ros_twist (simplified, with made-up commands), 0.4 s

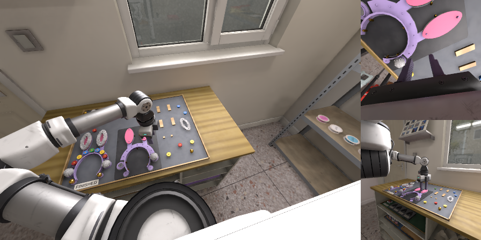R 614 24 74, -1 0 -100, 97 -26 0, 41. Base. Camera 245 -20 599, 63 -17 -75, -26 -96 0

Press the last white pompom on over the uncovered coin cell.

twist: {linear: {x: 0.234, y: -0.017, z: -0.001}, angular: {x: 0.01, y: -0.01, z: -0.57}}
gripper: {position: 0.041}
cmd_vel: {linear: {x: 0.000, y: 0.000}, angular: {z: 0.000}}
